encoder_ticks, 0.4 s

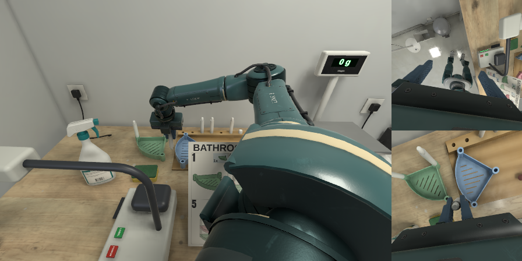R joints 103 74 -118 92 -108 72 85, 469 -522 141, 16 -31 -94, -89 -46 0, 17. L joints 152 19 -121 79 -34 100 -132, 403 107 516, 0 0 -100, 0 -100 0, 110. Torso joints 502. Base. Head -58 34. Camera 76 -75 568, 43 -70 -57, -85 -52 0
3224,2891,709,3095,821,2870,3018,17,3783,2267,667,2946,1664,3183,542,110,502,0,0,2048,1383,2440

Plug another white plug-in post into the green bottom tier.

3171,2802,707,3078,786,2832,3087,0,3783,2267,668,2946,1665,3183,543,110,502,0,0,2048,1384,2440
